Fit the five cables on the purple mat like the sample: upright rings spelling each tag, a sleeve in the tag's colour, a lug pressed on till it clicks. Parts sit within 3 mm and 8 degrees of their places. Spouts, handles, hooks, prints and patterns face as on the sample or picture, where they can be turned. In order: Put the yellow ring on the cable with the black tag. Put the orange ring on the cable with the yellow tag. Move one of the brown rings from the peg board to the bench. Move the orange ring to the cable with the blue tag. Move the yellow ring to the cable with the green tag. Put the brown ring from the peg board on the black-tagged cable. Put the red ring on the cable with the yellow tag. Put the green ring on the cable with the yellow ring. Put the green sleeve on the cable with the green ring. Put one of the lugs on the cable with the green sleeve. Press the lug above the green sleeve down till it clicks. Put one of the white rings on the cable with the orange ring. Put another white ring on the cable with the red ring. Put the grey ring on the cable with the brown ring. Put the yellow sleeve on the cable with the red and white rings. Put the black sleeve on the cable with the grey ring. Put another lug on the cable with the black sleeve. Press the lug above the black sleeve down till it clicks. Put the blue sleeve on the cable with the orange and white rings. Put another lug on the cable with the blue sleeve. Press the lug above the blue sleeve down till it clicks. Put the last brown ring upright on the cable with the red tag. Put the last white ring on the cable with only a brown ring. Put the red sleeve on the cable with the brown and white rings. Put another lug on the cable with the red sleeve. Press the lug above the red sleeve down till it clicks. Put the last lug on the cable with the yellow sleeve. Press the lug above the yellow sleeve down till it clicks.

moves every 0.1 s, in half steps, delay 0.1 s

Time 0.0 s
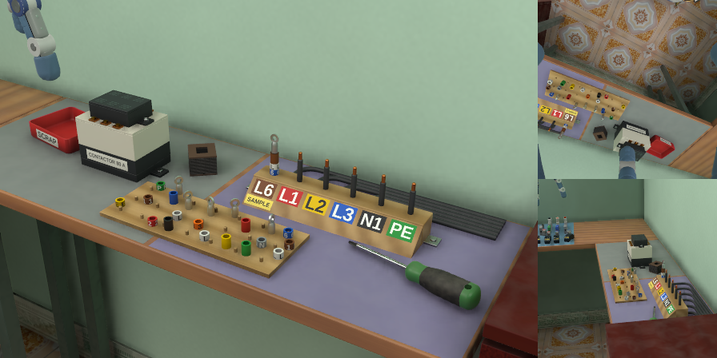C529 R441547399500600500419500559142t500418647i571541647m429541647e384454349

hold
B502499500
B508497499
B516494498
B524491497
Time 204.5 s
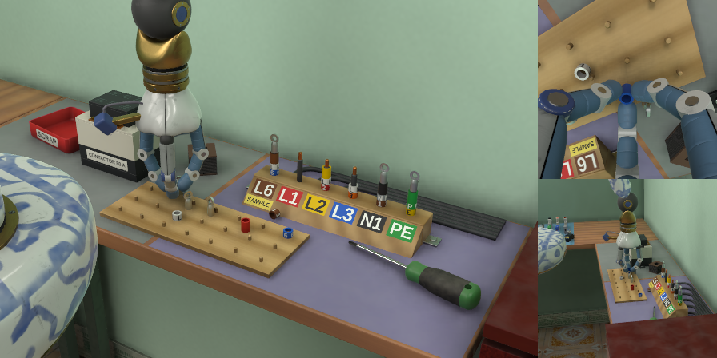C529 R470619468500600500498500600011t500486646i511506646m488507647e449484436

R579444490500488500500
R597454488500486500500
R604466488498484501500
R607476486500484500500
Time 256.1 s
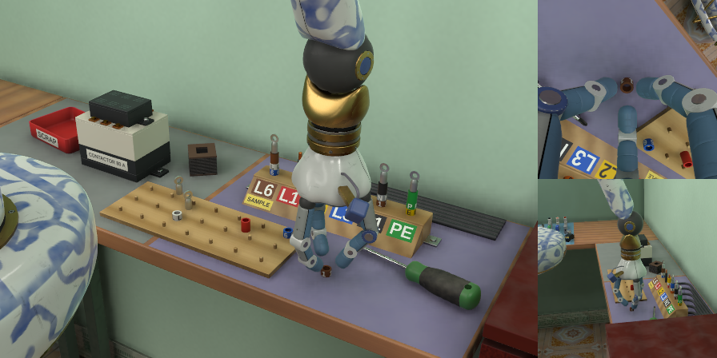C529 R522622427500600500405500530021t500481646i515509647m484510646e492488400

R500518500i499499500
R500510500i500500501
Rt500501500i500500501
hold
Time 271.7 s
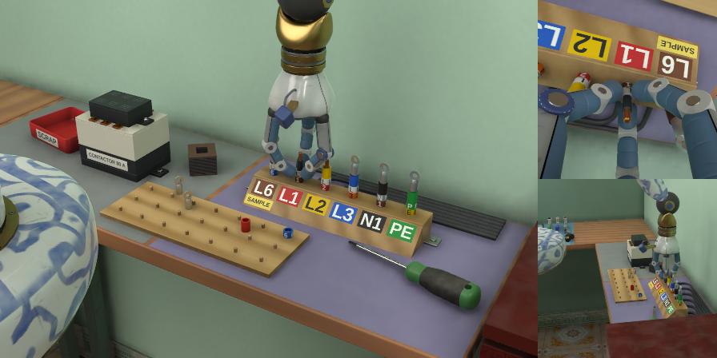C529 R515614472500600500432500574012t500486646i512507646m488507646e480495426

R500496500
R500476500
R500454500m499500500
R500438500t500498501i501501501m498501501
R498442497
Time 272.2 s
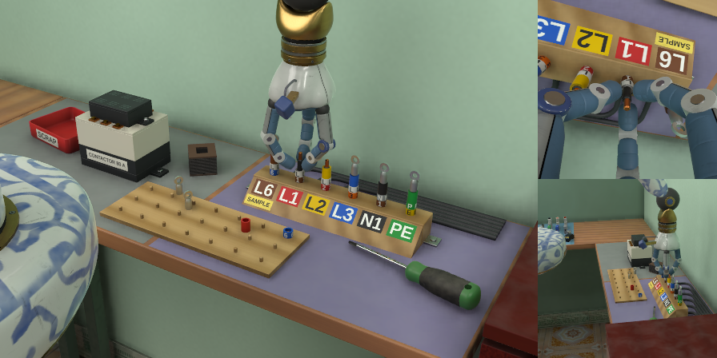C529 R515610472500600500432500574013t500486645i513507645m488508645e479492424

R488468484500498500500i502501501
R475498471500494500500t500499501i501501501
R460526452498490501500t500499501
R448544436498486501500
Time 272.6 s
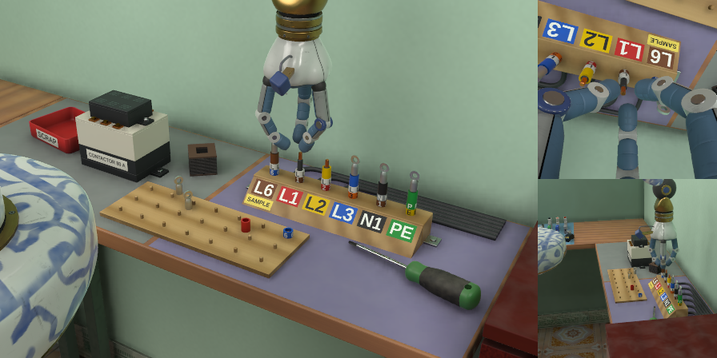C529 R513603469500600501431500572016t500484646i514508646m486508646e476486421

R440554429500484500500m499500500
R440554432500484500500
R450546444500488500500
R463534457498492501500
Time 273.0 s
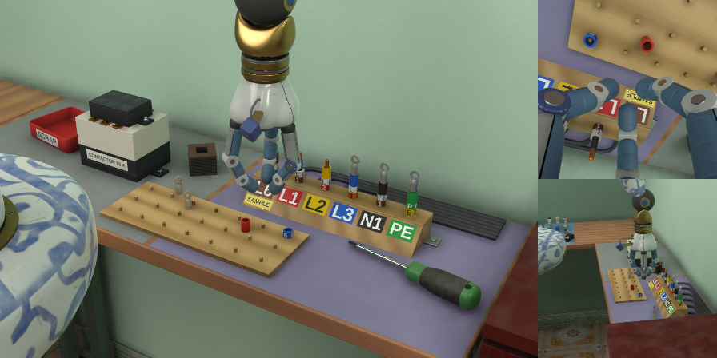C529 R501613455500600500424500565018t500483647i515509646m486508646e475483418

R481518477
hold
R500500500
hold
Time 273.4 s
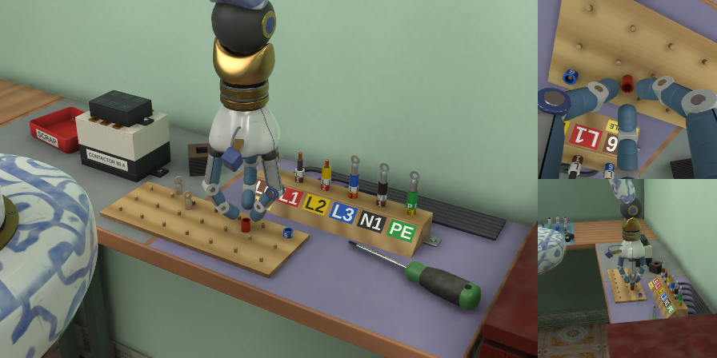C529 R496618449500600500421500562018t500483647i515509646m485508646e475483419

R500502500
R500510500
R500518500
R500520500
R500516500
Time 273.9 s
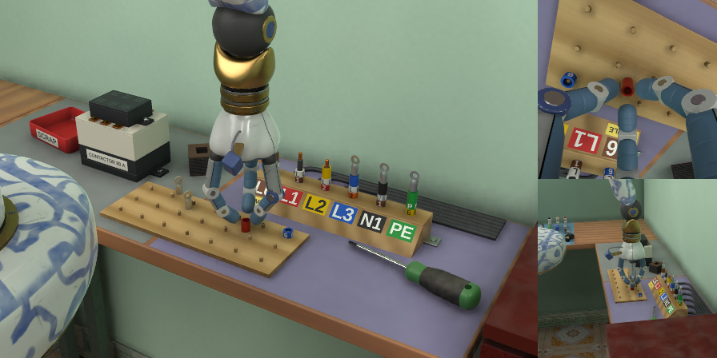C529 R497620449500600499421500562018t500483647i515509646m485508646e476485420

R500510500
hold
hold
hold
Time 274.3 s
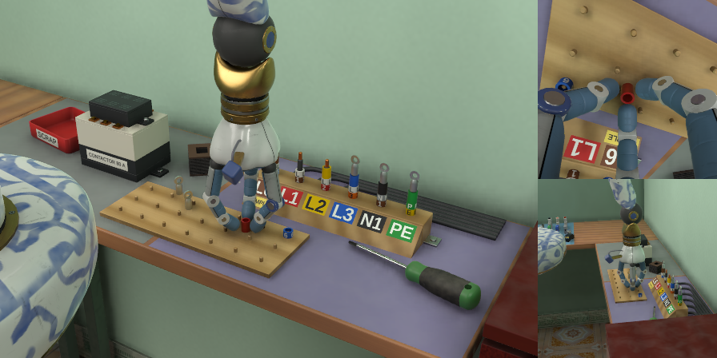C529 R497622449500600500421500562018t500483647i515509646m485509646e477486421

Rt500505500i496498500m504498500
hold
Rt500505500i496497500
Rt500505500i496497500m504498500
Rt500502499i499499499m501499499
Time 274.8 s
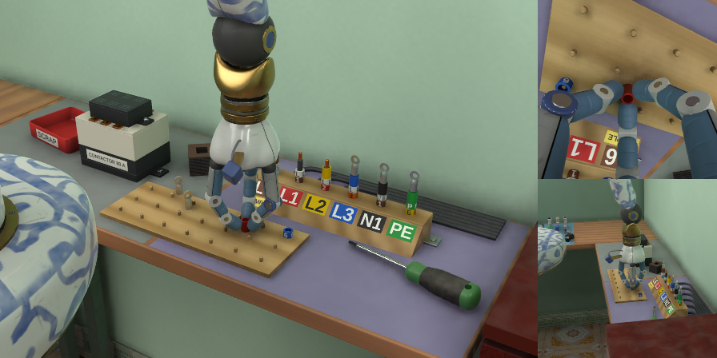C529 R497622449500600500421500562010t500487647i512507647m488507647e477486421

Ri499499499
R500498500
R500496500
R500492500
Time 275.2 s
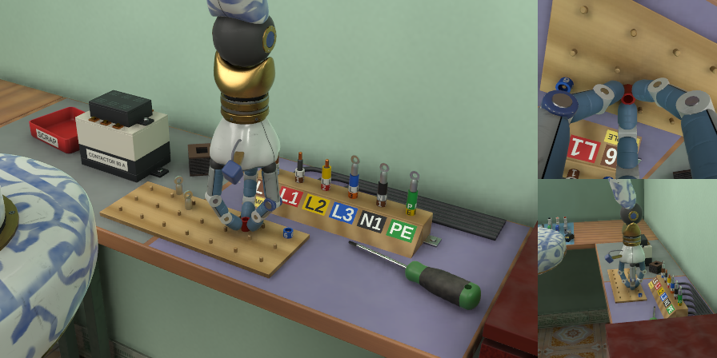C529 R497622449500600500421500562010t500488647i512507647m488507646e477486421

R500490500
R501480502500502500500
R506464506500508500500
R516452518500516500500
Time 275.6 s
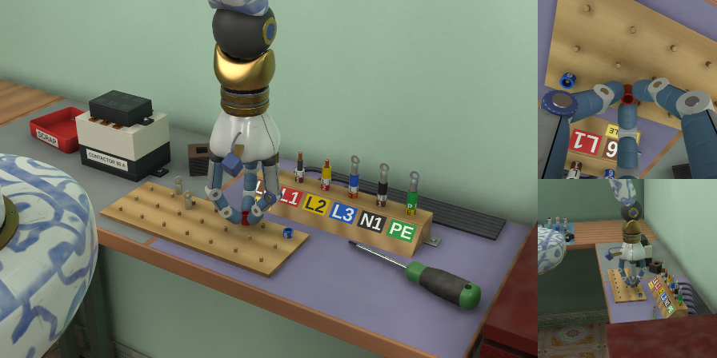C529 R497619450500600500422500563010t500488647i512507647m488507646e476485420

R529444534500526500500e482480495
R539446546500532500500e483490504
R547452555500536500500e490502511
R551462558500536500500
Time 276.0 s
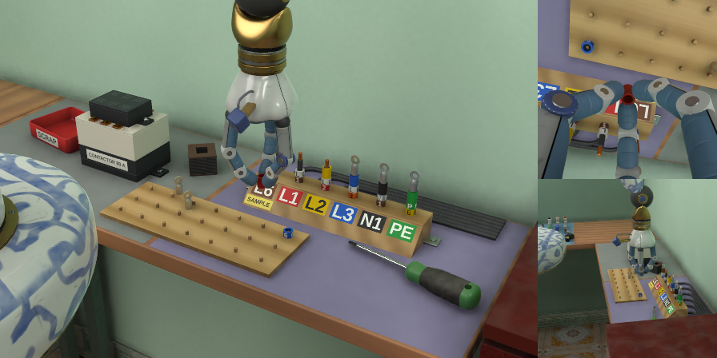C529 R503608457500600500436500576010t500488647i512507647m488507646e473481418

R553468561500536500500
R548478557500530500500
R538492545502520499500
R524500527502510499500
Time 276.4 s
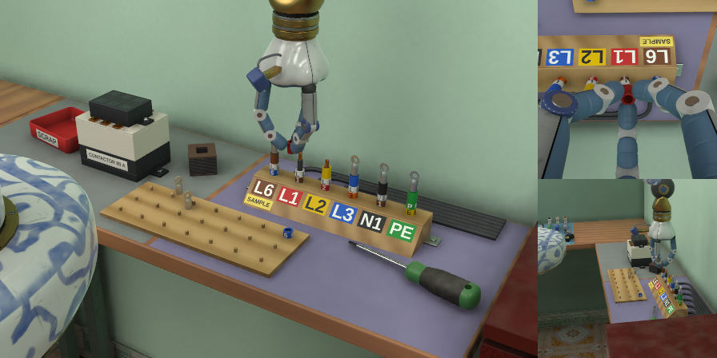C529 R513602469499600499455500589010t500488647i512507647m488507646e473485423

hold
R502500503
R500500500
hold
R502502499t500504498i494497497m505497498
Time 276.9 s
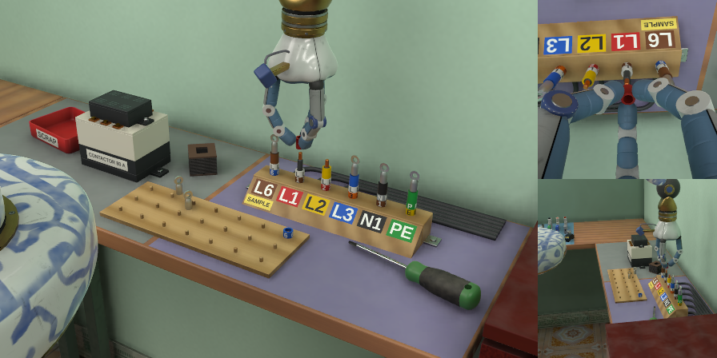C529 R515602472500600500457500591010t500488647i512507647m488507646e475488424

R501506497t500509496i488494493m511494495
R501510497t500513493i482491489m517491490
R499512498t500513493i483491489m516491490
R500514500
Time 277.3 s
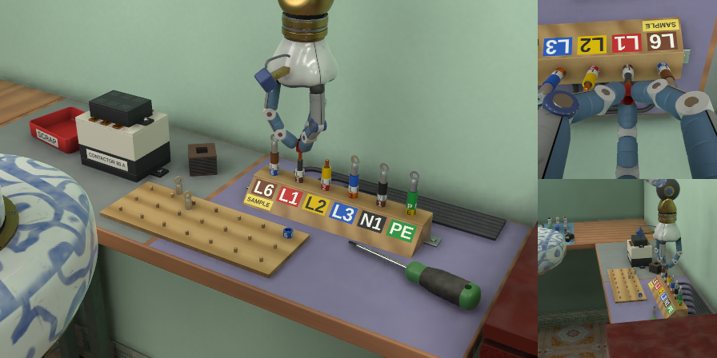C529 R515604471500600500457500590007t500489646i510507646m490506646e475488425

R500516500
R500520500t500508496i489493494m511494494
R500524500t500509495i488493493
R500526500t500510495i487492492m513493492
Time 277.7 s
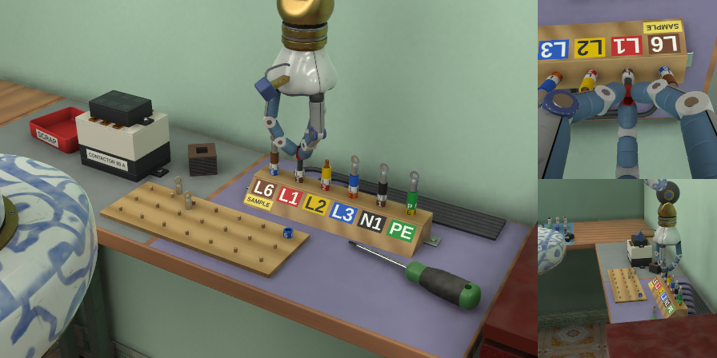C529 R515607471500600500457500590007t500489646i510506646m490506646e476490425

R500528500t500512494i485491490m515492491
R500526500i484491489m516491490
Ri484491490
Rt500513493
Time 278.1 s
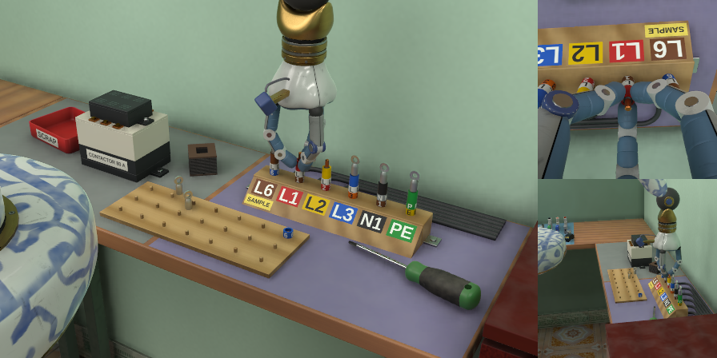C529 R515611471500600500457500590006t500489646i510506645m490506645e477493427

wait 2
Rt500506497i492495496m508496496
R500502500t500499500i499500500m501500500
R500500500i501500500m499500500
R500494500t500498500i501501500m499501500
R500474500t500498500i501501500m498501500
R499450498500498500500i502501500
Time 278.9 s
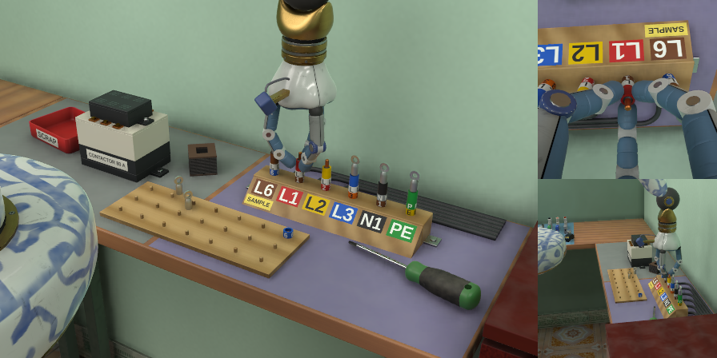C529 R515611471500600500457500590010t500487646i511507646m488507646e477492427

R492442498500486500500t500498500
R482450495500474500500t500497500m499501500
R472466494500464500500i502501500m498501500
R465482494498462501500
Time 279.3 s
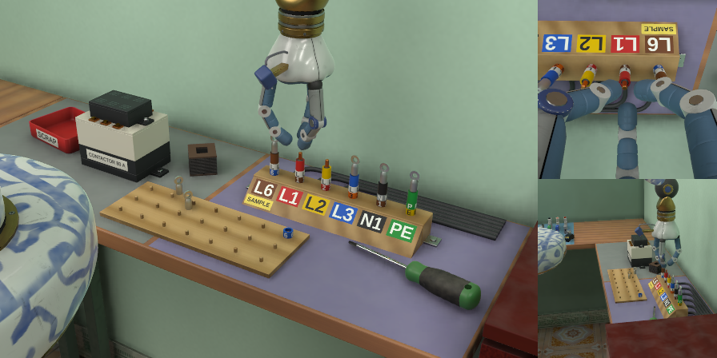C529 R514601471500600500449500586014t500485646i513508646m487508646e474486423

R461496494498460501500i501500501m499501501
R461504494500460500500
R461508491500460500500
R461510491500460500500
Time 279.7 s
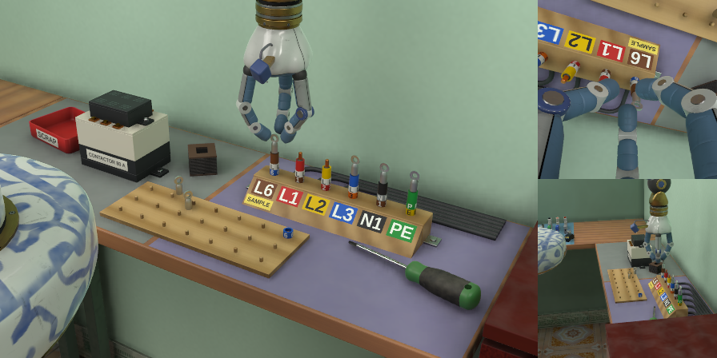C529 R506599470500600500427500568018t500483646i515509647m485509647e472482420

R462514493500460500500
R462516493499460503500
R462516493499460503500
R464516492500460500500
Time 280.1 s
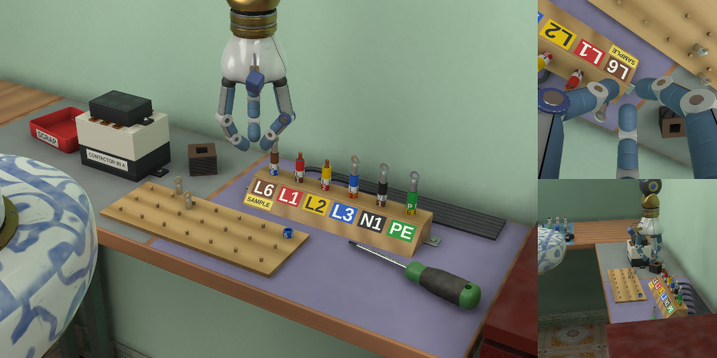C529 R498602468500600500410500545018t500483646i514508647m485509647e471480419

R464518492500460500500
R465520494500460500500
R467520493500460500500
R465520494500460500500
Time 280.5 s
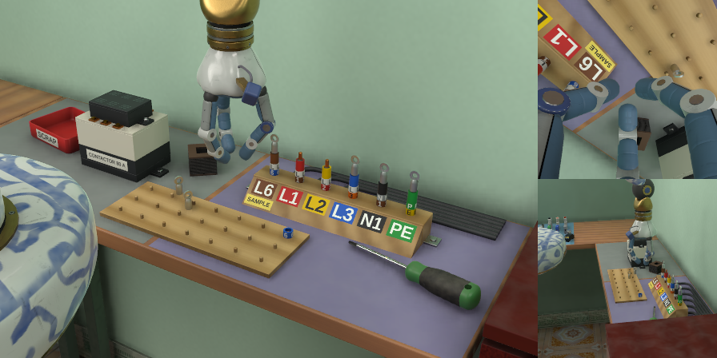C529 R491606466500600500401500517018t500483646i514508647m485509647e471480419

R465520494500460500500
R467520493501462502500e495504510
R467520493501462502500e495504510
R465522494500462500500e498506511
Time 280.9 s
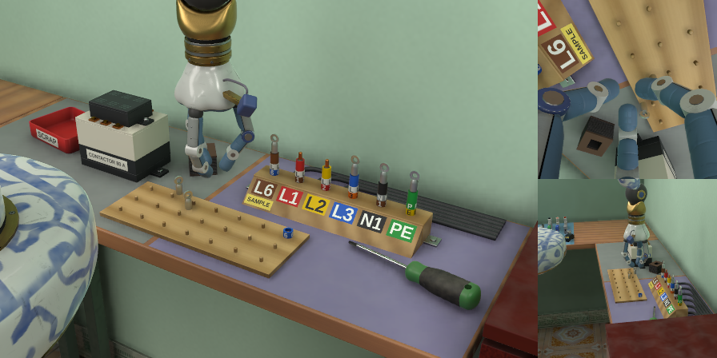C529 R484610465500600500401500488018t500483646i514508647m485509647e470481421

R465522494500468500500e496508512
R467522493500476500500
R478514495500488500500
hold
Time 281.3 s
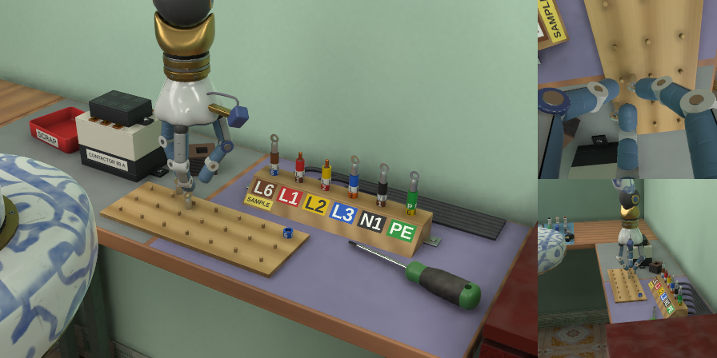C529 R477615464500600500406500466018t500483646i514508647m485509647e469482423

hold
hold
R500510500
R502522499
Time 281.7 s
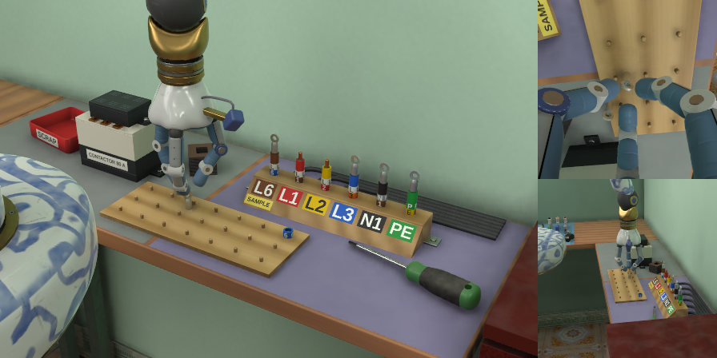C529 R476615463500600500407500464018t500483646i514508647m485509647e469482424

R503530501
R501528502
R500522500
R500514500
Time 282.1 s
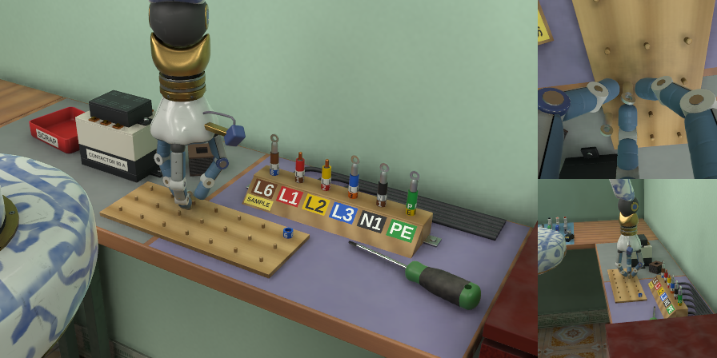C529 R476621464500600500407500464018t500483646i514508647m485509647e470486427

hold
R500500500
hold
hold
Rt500502501i497498500m503498500
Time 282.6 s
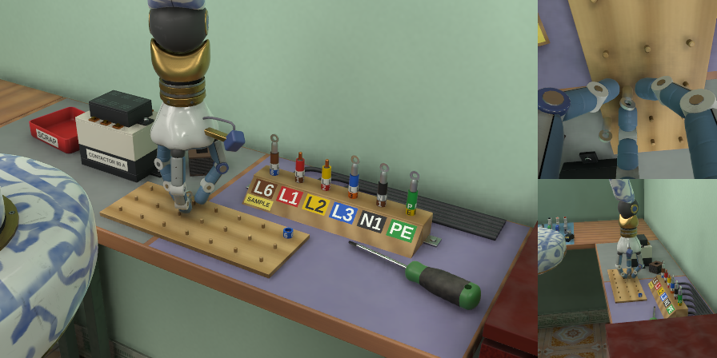C529 R476622463500600500406500465018t500483646i514508647m485509647e470487428

Rt500504501i495497500m505497500
Rt500505500
R500500500t500506500i495497500m505497500
Rt500506500i495497500m505497500
Rt500501500i497499499m502498499
